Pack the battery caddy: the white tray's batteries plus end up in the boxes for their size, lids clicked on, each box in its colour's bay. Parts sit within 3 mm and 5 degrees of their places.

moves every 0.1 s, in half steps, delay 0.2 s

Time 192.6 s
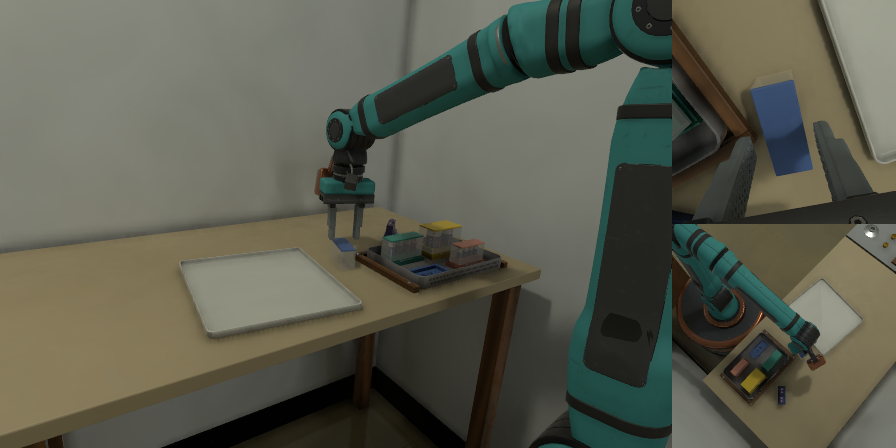C518 R507579476500600500404500472045

R502534500
R502530500
R500522500
R501514498
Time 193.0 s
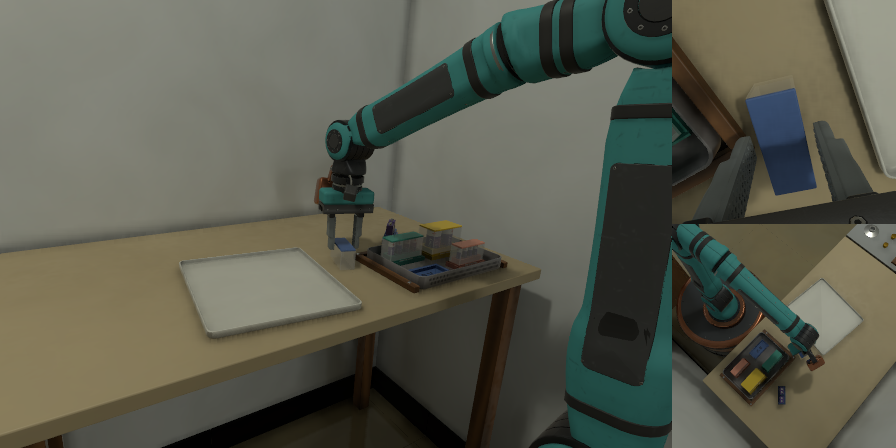C518 R507585475500600500404500472045

R501506498
hold
hold
R500498500502500500476
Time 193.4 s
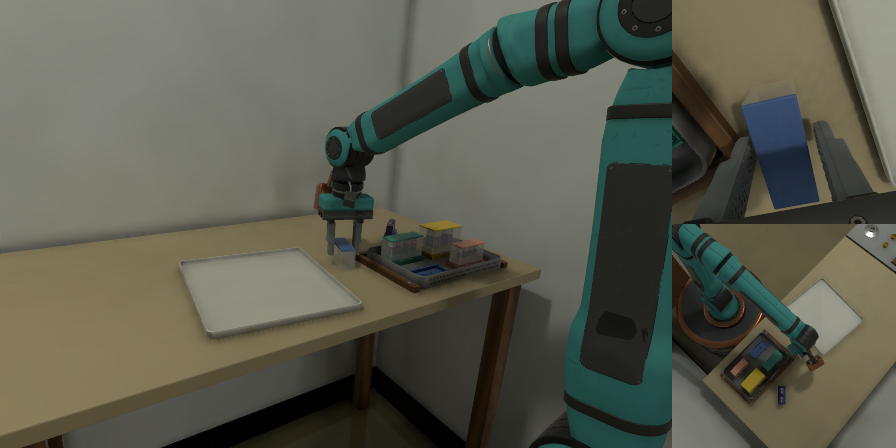C518 R507588475500600500404500472045

hold
hold
R502498500500500500500
hold
hold
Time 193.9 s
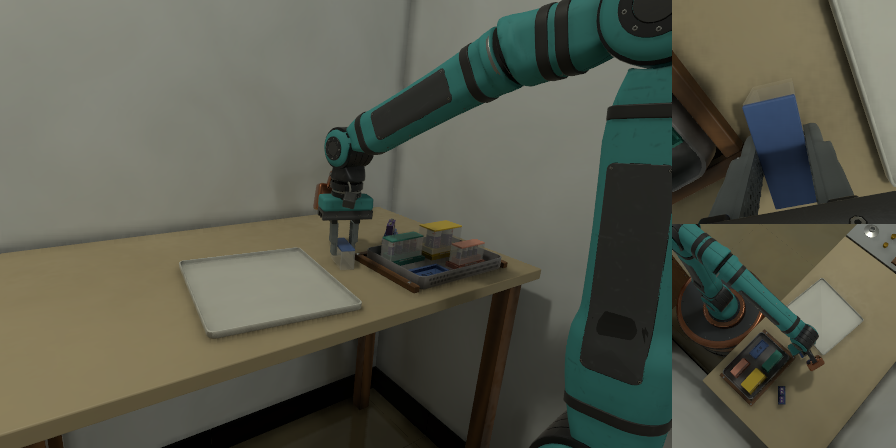C518 R507588475500600500404500472030

R502486500
R504474501
R511454512
R522442526
R539436553500506500500
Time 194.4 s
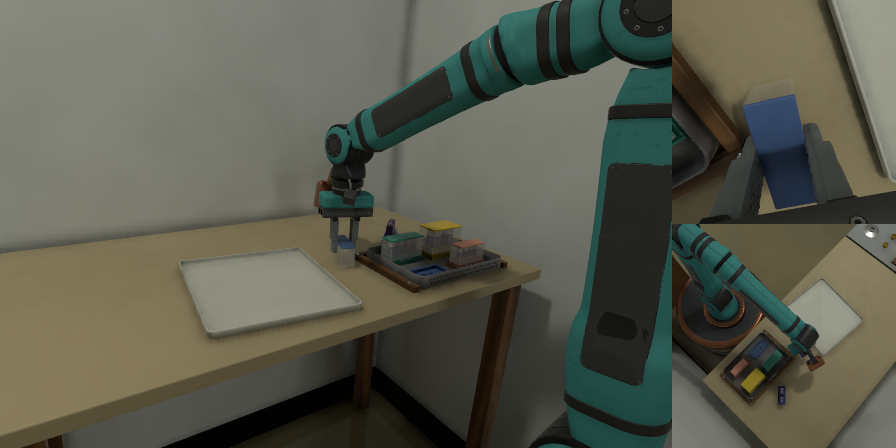C518 R507585476500600500404500472030

R556436575500512500500
R569446593500524500500
R575454602500534500500
R578466607502542500500
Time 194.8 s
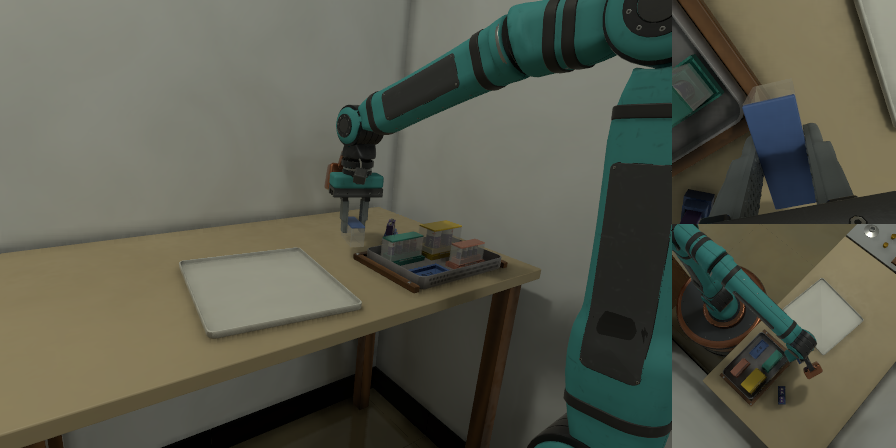C518 R515575487499600500403499477030

R581474609501546498500
R581484609501546498500
R578492605501544498500
R571500592502538500500
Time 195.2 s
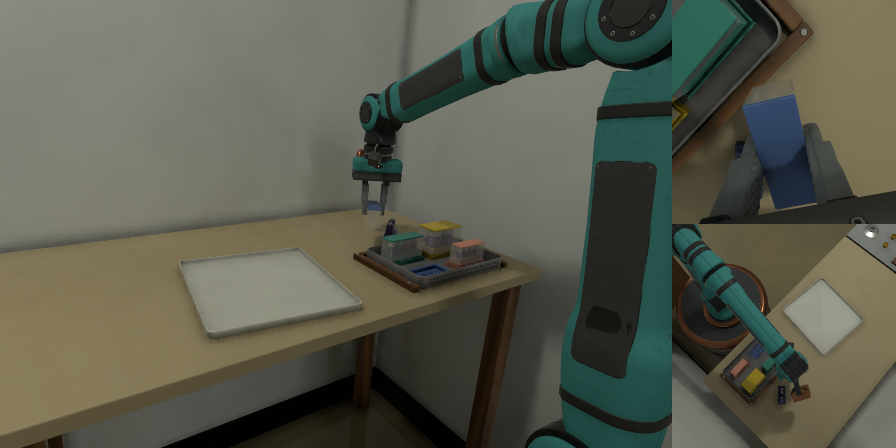C518 R528570504499600500400500502030

R559508577502530500500
R541514554502520500500
R526518533
R512512516
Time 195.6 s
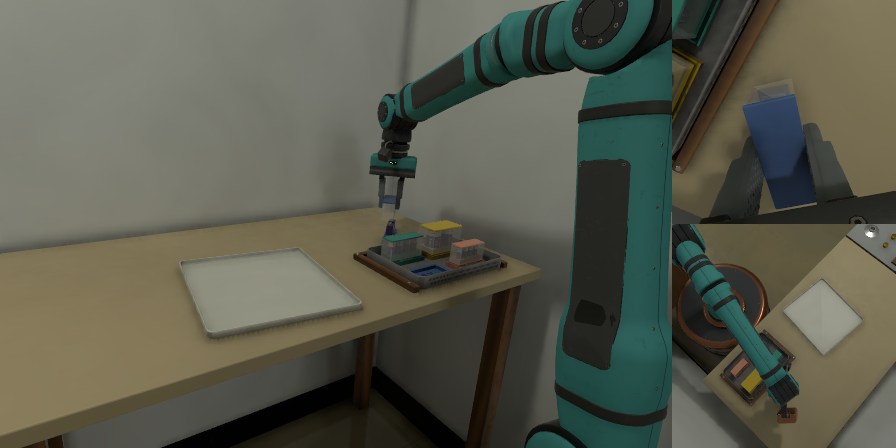C518 R537571517499600500402499519030

hold
hold
hold
hold
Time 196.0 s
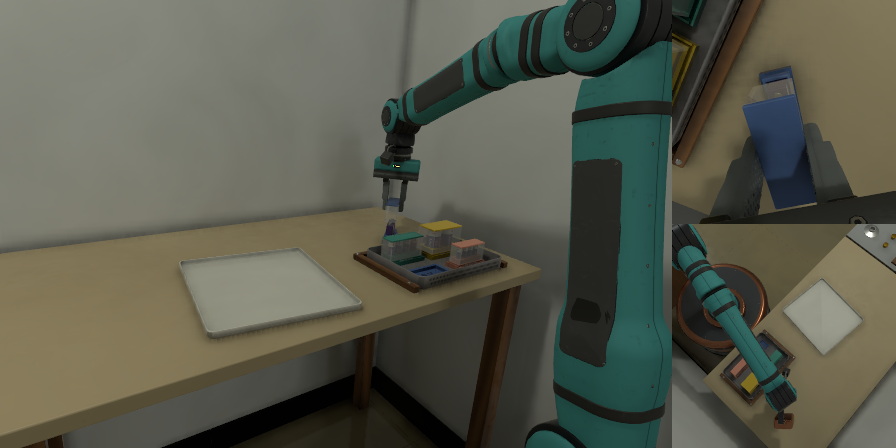C518 R539573520500600501402500522030

hold
R500500498
hold
hold
R500498498
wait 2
R501510498
R502526500500502500500
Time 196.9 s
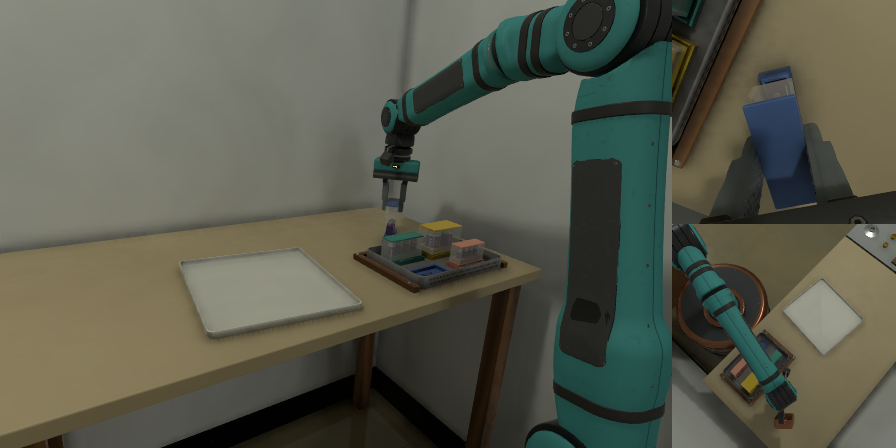C518 R539573520500600501402500522030

R502538500
R502544500
R500538498
R500530498
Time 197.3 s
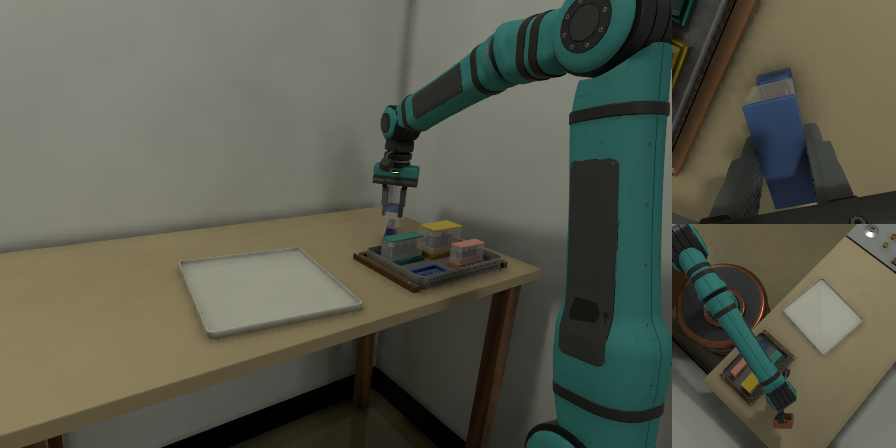C518 R539578520500600500403500523031

R500522498
R501520498
R501522498
R500526500
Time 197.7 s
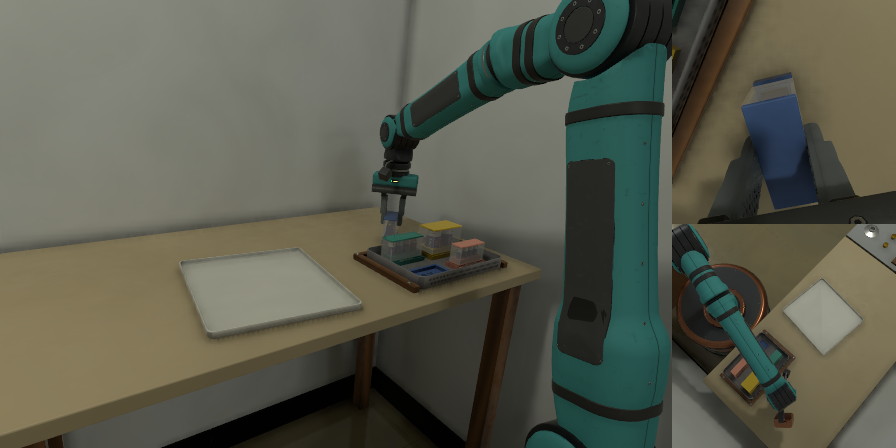C518 R539582520500600500403500523032

R500516498
R500518500
hold
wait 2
R500510498
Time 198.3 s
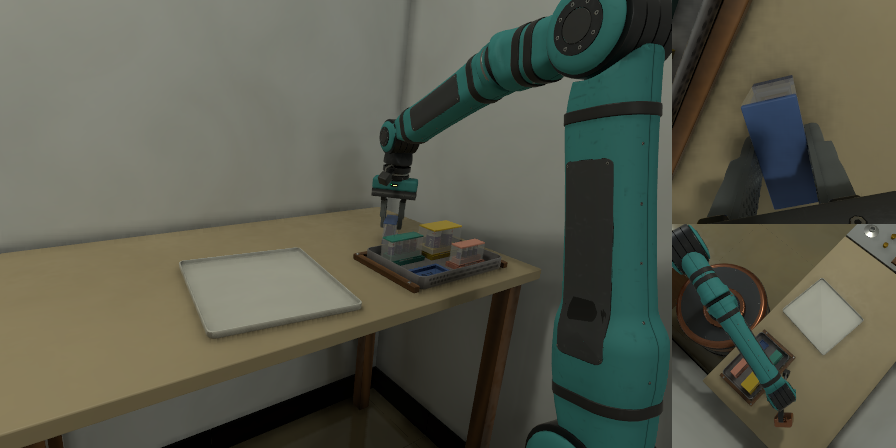C518 R539585520500600500403500523032

R500502498
R500490498
R500480498
R500476498
R501474498
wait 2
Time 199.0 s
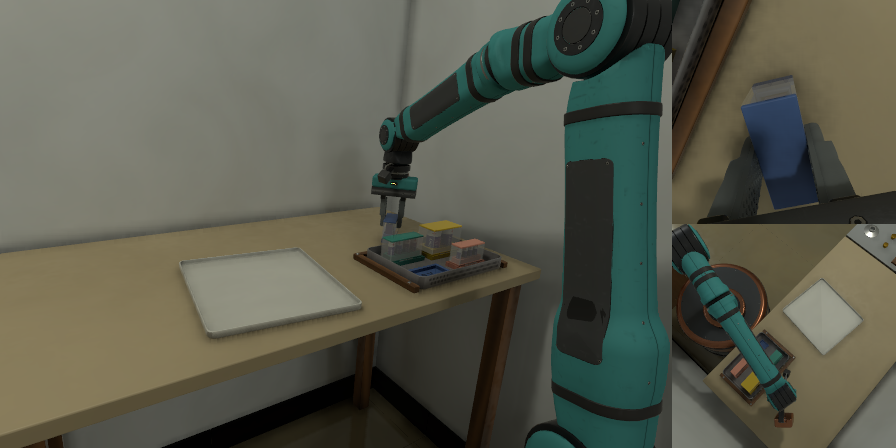C518 R539583520500600500403500523032

R500494498
hold
hold
hold
R501484498
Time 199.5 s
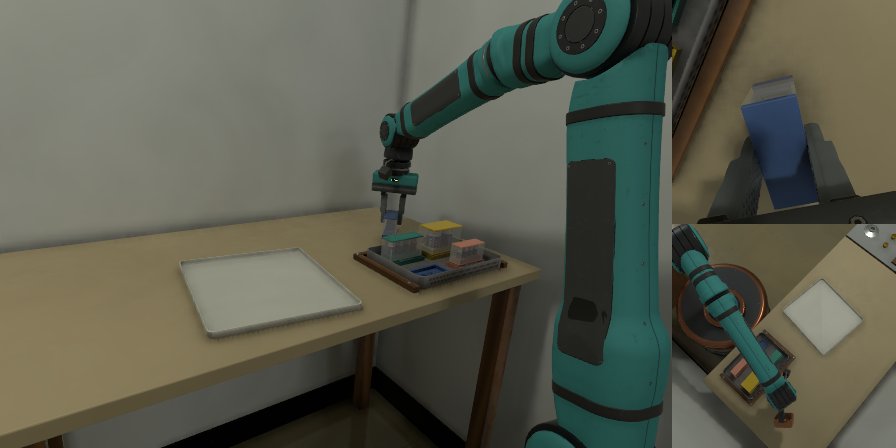C518 R539581520500600500403500523032

R503470493500504500500
R506448480500510500500
R509430461500520500500
R517420432500530500500
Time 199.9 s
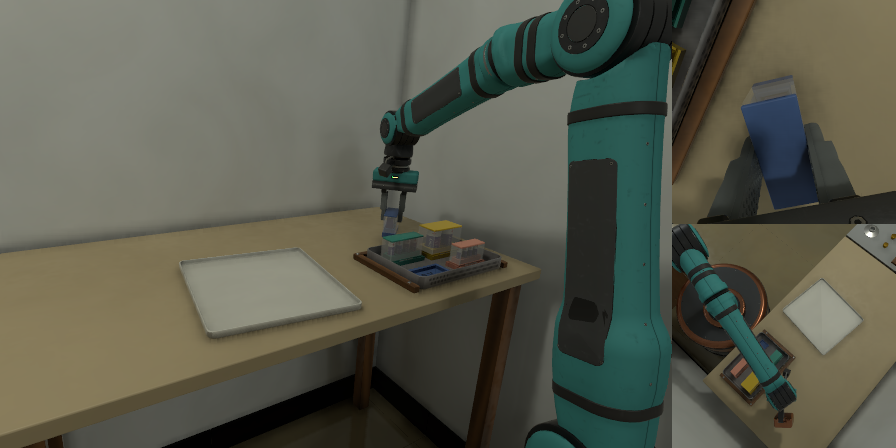C518 R539579520500600500403500524032

R523418404500540500500
R530430382500546500500
R533444369498548500500
R534460363498548500500
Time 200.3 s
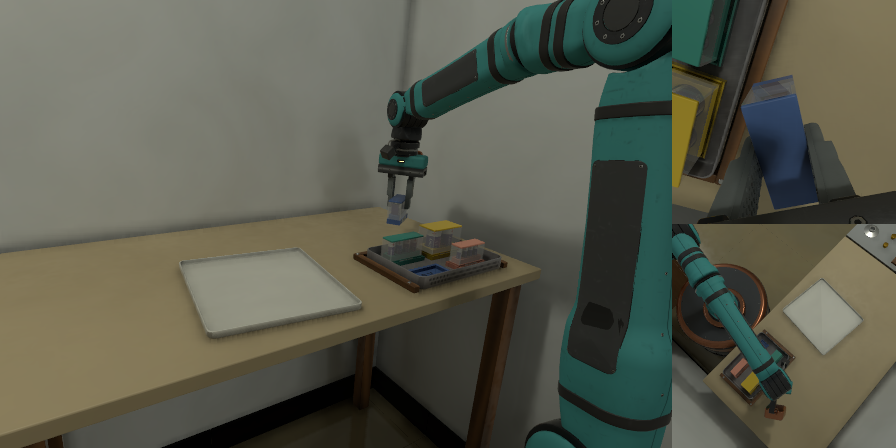C518 R542567509500600501409500540032

R535474360498548500500
R535488358498550499500
R535504358498548499500
R531530370500544498500
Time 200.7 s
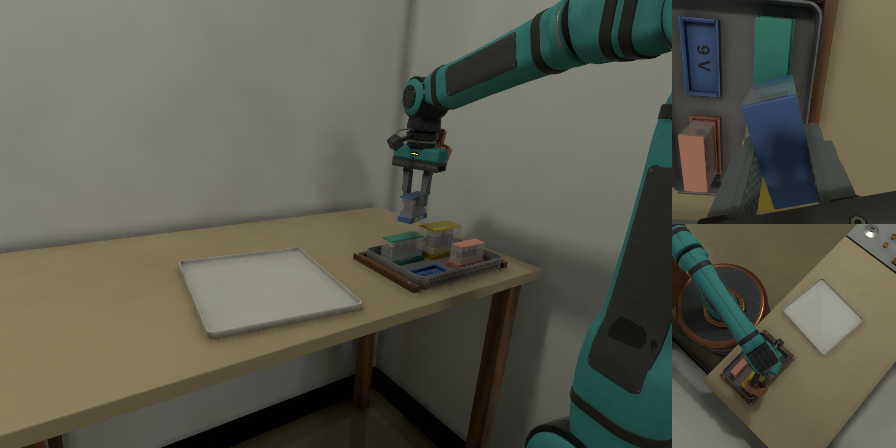C518 R547561487500600501423499564032

R528556389500536500500
R520576426500524500500
R511582460
R505570485
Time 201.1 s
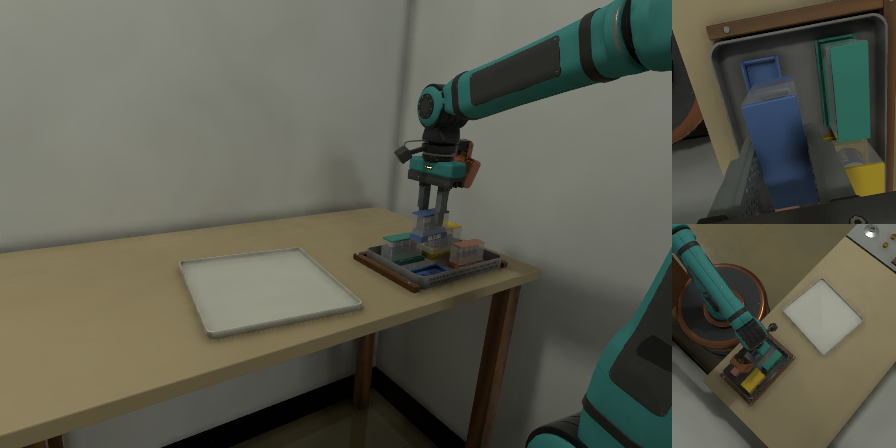C518 R552566466500600500441500580032

R501550494
R501528496
hold
hold
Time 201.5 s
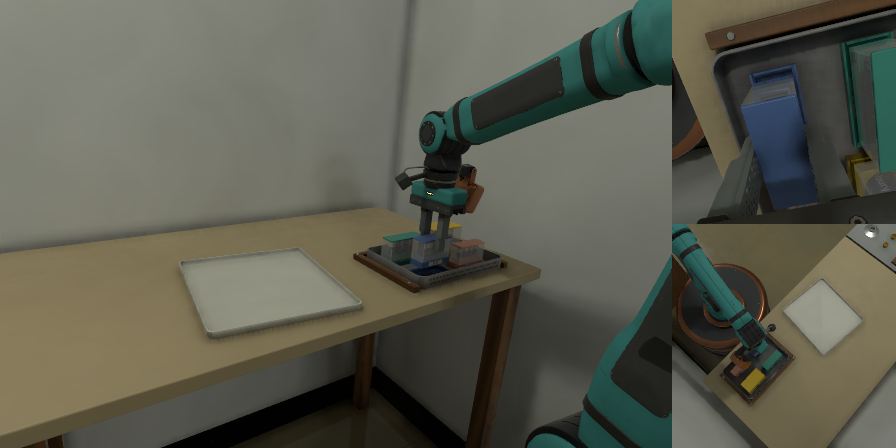C518 R553577464500600500443500582032

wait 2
R500504500
R500510500
R502516500
R501518498
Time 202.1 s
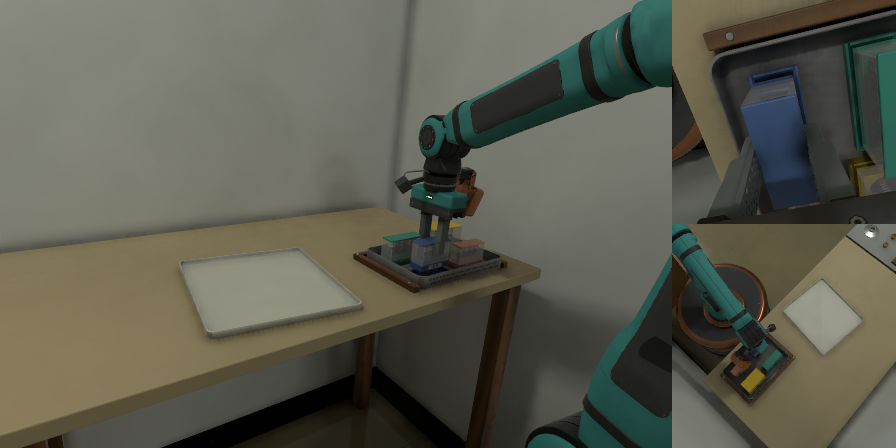C518 R553579463500600500443500582032

R501518498
R500514498
R500510498
R500506498
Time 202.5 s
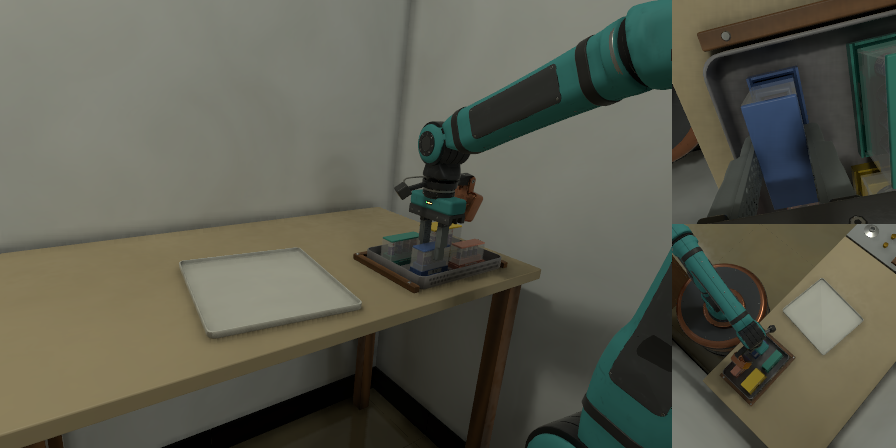C518 R553582463500600500443500582032

hold
hold
hold
R502500500500500500511
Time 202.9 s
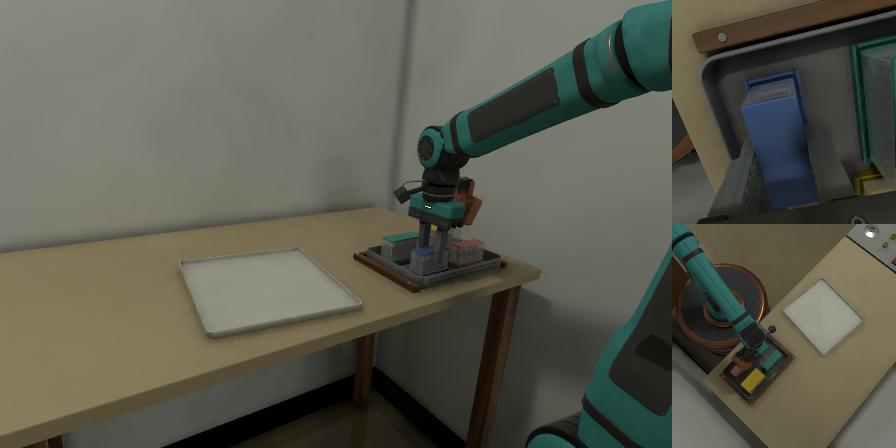C518 R553584463500600500443500582032

hold
hold
hold
R501492498
R500484498
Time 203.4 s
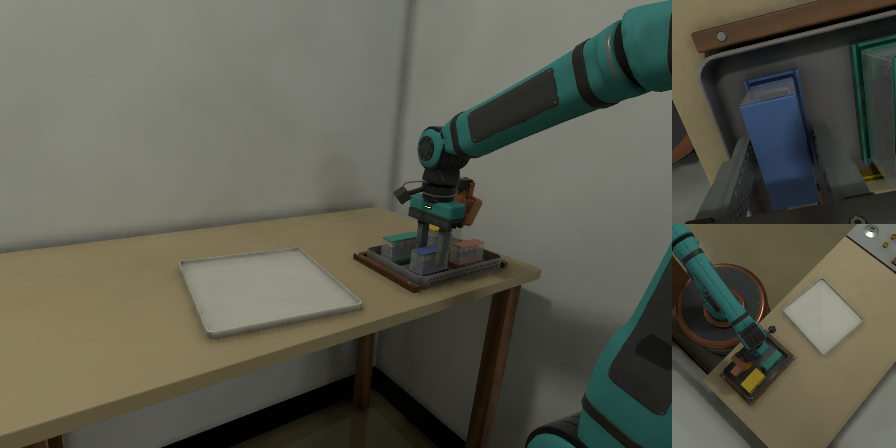C518 R553584464500600500443500582043

R500466498
R500446498
R503420495
R504398491
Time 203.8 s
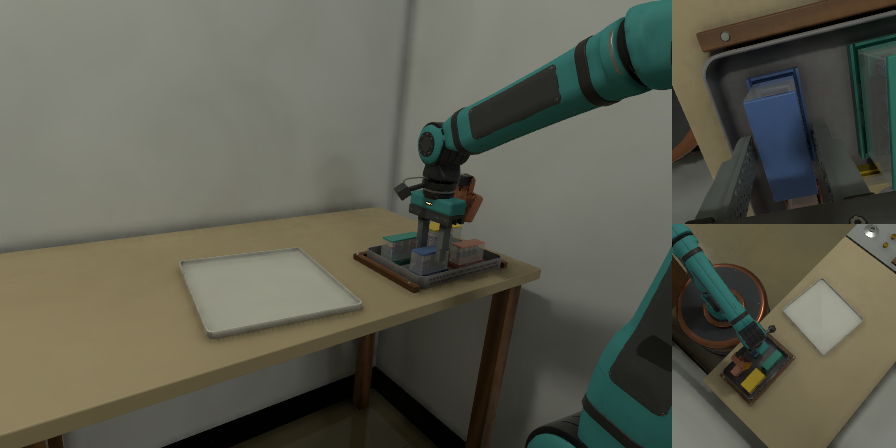C518 R553581463500600500443500582043

R508386482
R512382473
R515392466
R518410461
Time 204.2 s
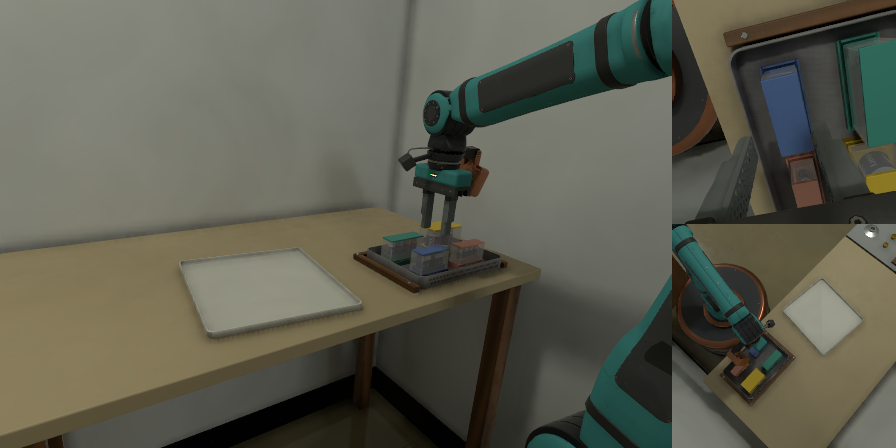C518 R554565462500600500443500582043

R516438463
R514466470
R510488479
hold
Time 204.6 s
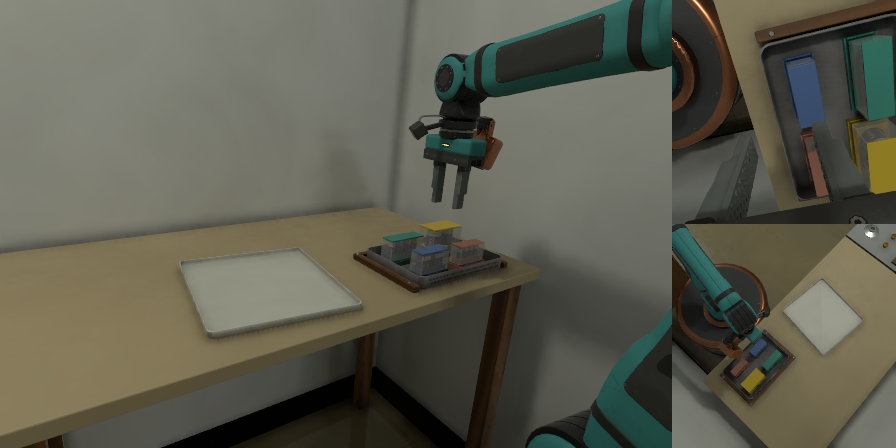C518 R557551456500600500443500582043

hold
hold
hold
hold
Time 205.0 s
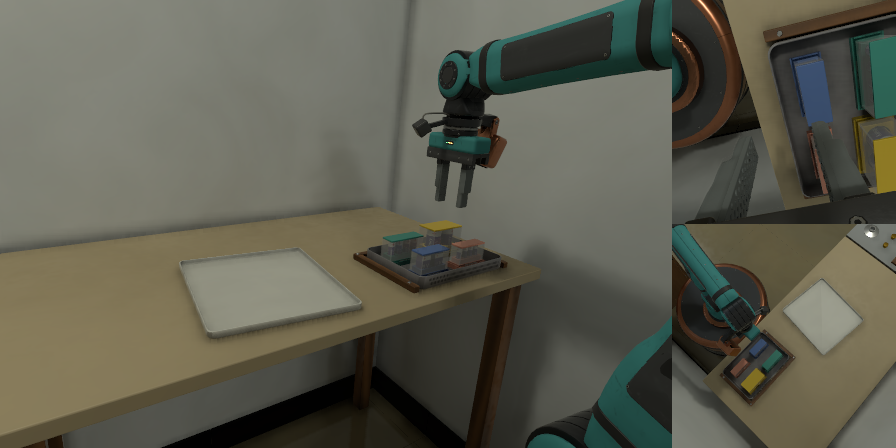C518 R557551454500600500443500582043

hold
hold
hold
hold
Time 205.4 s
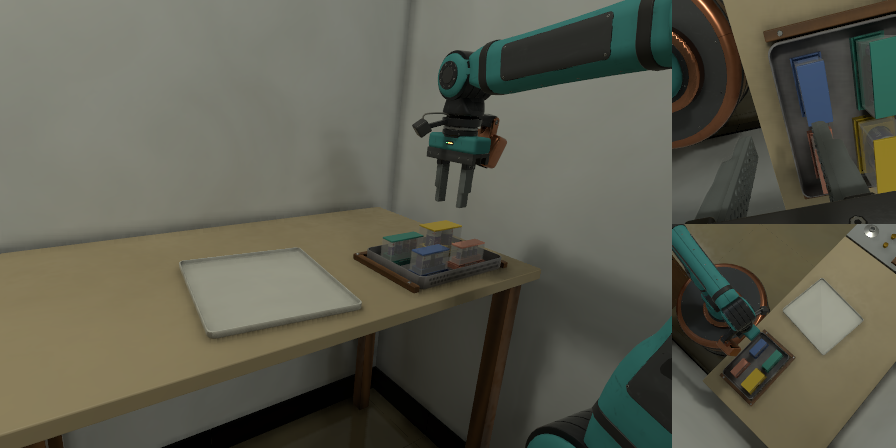C518 R557551454500600500443500582043

hold
hold
hold
hold
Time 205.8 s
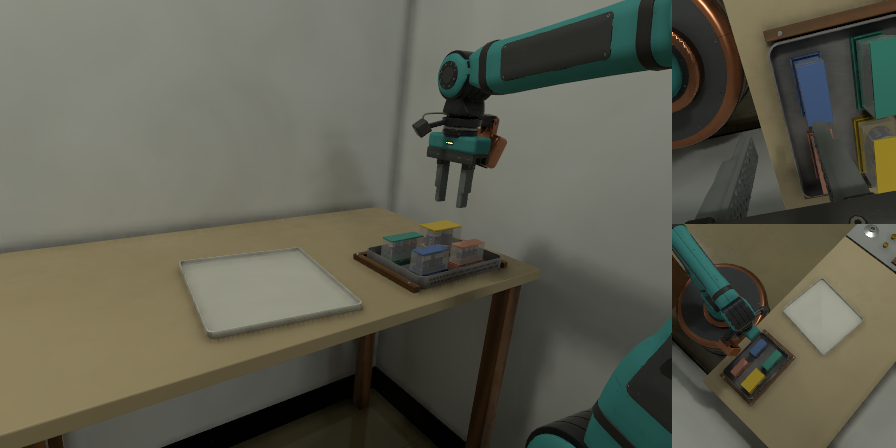C518 R557551454500600500443500582043

done
